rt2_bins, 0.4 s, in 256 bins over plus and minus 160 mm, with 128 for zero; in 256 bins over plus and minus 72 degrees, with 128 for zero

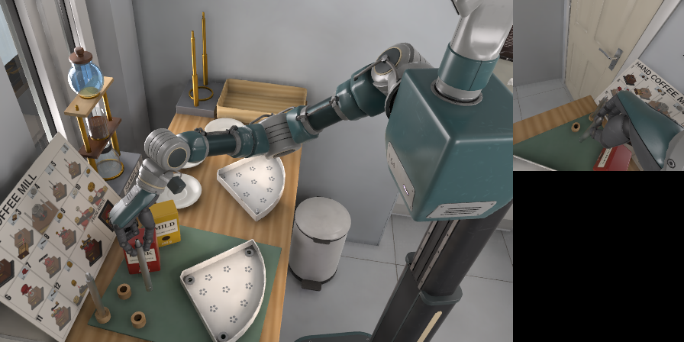R 609 -21 223, -11 26 -96, 93 37 0, 3, tips 15 34 124, 16 59 126, 6 45 63, -10 41 57, -22 41 51. Base. Camera 463 564 993, -12 -72 -69, -99 11 5

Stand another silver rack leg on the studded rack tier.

0 87 54 127 127 127 138 255 129 128 128 128 128 128 128 128 128 128 130 127 128 128 128 128 128 128
